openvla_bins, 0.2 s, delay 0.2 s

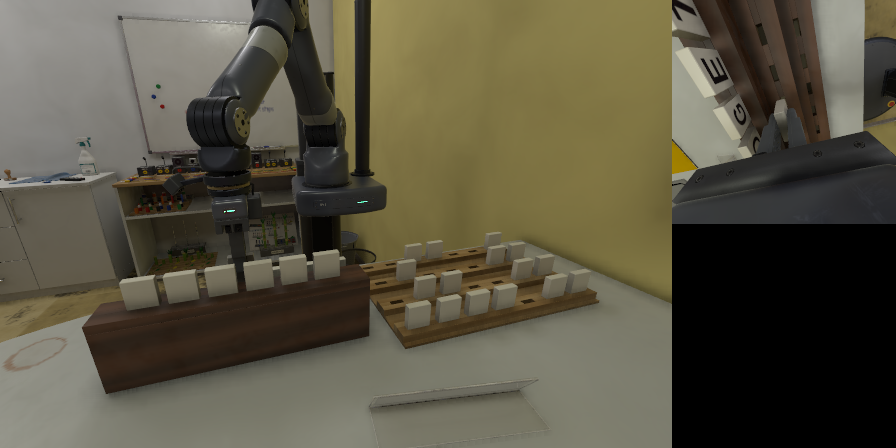R -161 65 506, 3 94 33, -27 -31 91, 12. Base. Camera 359, -3 -95 -32

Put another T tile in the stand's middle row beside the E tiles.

128 134 130 128 128 128 0 128 128 128
